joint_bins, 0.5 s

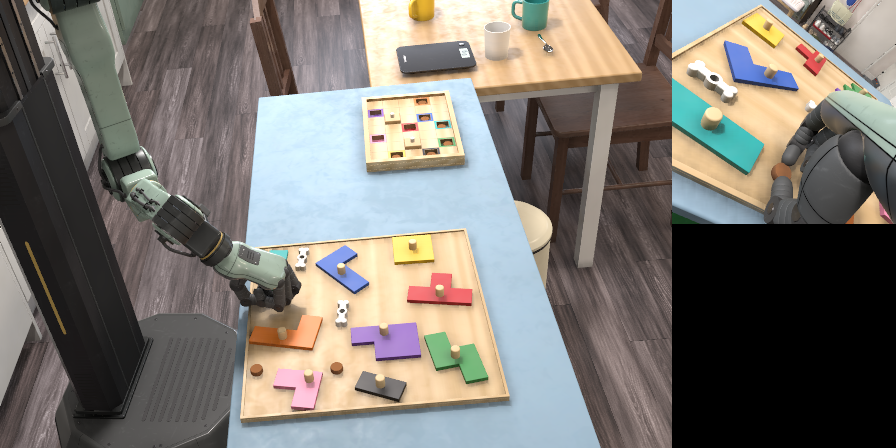R joints 55 3 108 31 -88 -51, 431 -294 809, 2 0 -100, 100 4 2, 6, tips 22 37 128, 24 72 130, 8 53 86, -13 49 77. Torso joints 640. Base. Camera 747 -1364 1848, -13 78 -61, 99 9 -9

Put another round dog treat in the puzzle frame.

127 130 138 128 117 134 9 128 128 128 128 127 128 128 128 127 128 128 127 128 128 128 128
